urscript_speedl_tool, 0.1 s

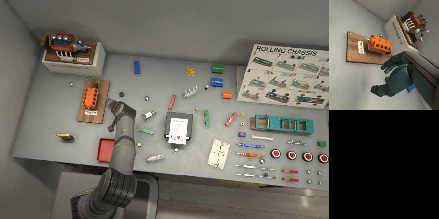R -221 1055 341, 0 100 0, -65 0 76, 42, tips 12 12 104, 18 66 105, 3 66 105. Base. Camera 1153, 0 95 31, 100 0 0

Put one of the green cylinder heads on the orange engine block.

speedl(in_tool([-0.054, -0.116, 0.010, -0.01, 0.00, 0.71]), a=5)
rq_move(124)
set_thumb([0.000, 0.000, 0.000])
set_index([0.000, 0.000, 0.000])
set_middle([0.000, 0.000, 0.000])
set_base([0.000, 0.000, 0.00])
